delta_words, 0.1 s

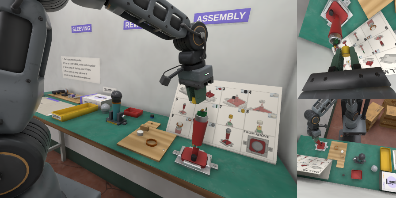R 169 95 443, 32 93 17, -48 0 88, 21. Base. Camera 319, 2 25 97, 100 -7 0

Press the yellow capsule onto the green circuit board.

R right 15 up 3 near 21 cw 4 close 20
